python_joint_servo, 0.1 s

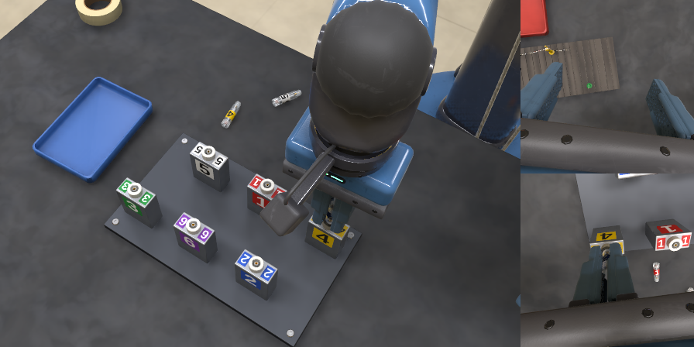R joints -28 39 66 0 -104 -167, 586 50 88, 0 0 -100, 25 -97 0, 9. L joints 11 8 117 7 -95 164, 556 282 139, 51 -3 -86, -12 -99 -4, 94. Torso joints 665. Camera 823 169 595, -37 -34 -86, -69 73 1
right.servo_j([-0.483, 0.674, 1.146, 0.001, -1.824, -2.909])
right.gripper.move(0.009)
left.servo_j([0.199, 0.145, 2.048, 0.129, -1.664, 2.864])
left.gripper.move(0.094)
torso.move(0.665)

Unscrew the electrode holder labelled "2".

right.servo_j([-0.482, 0.670, 1.152, 0.002, -1.825, -2.928])
right.gripper.move(0.006)
